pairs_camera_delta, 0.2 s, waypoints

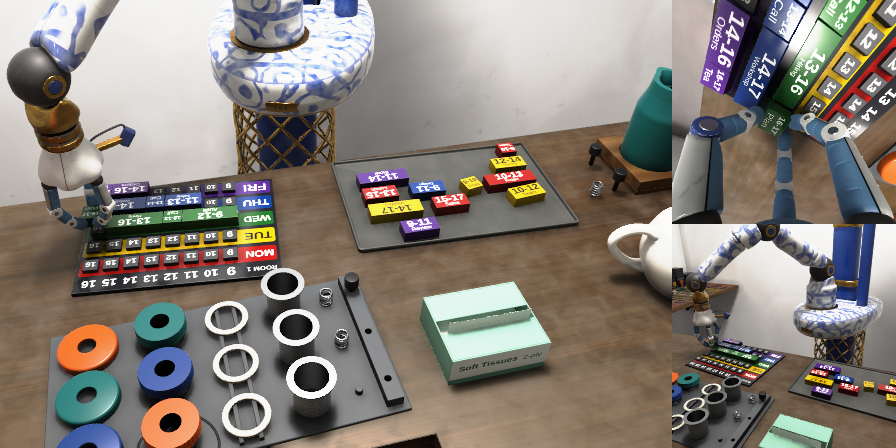R -383 -12 991, -2 70 72, 15 71 -69, 25, tips 0 -34 147, 12 8 147, -12 8 148. Base. Camera 706, 1 -75 -66

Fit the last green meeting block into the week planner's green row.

position x=+0 y=+3 z=+3 rotation rx=-1.8 ry=-0.4 rz=+1.1 grip=-15 thumb thumb_x=+0 thumb_y=+8 thumb_z=-1 index index_x=-2 index_y=-5 index_z=-2 middle middle_x=+2 middle_y=-5 middle_z=-1 | base forward=+0 left=+0 turn_left=+0.0
